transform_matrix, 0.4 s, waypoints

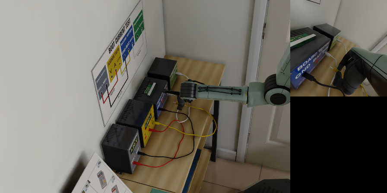R 576 27 41, 22 5 -98, 22 -98 0, 0, tips 22 43 128, 25 66 131, 8 54 76, -14 51 68. Base. Camera -58 1184 1389, 42 -58 -70, -85 -51 -8
matrix: 0.951 0.219 0.217 0.576 0.214 -0.976 0.046 0.027 0.222 0.003 -0.975 0.041; gripper: 0.000; thumb: 0.022 0.043 0.128; index: 0.025 0.066 0.131; middle: 0.008 0.054 0.076; ring: -0.014 0.051 0.068
base: 0.000 0.000 0.000

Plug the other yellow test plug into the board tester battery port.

matrix: 0.969 0.191 0.159 0.602 0.187 -0.982 0.036 0.033 0.163 -0.005 -0.987 0.038; thumb: 0.026 0.065 0.115; index: 0.030 0.044 0.116; ring: -0.014 0.050 0.068
base: 0.000 0.000 0.001
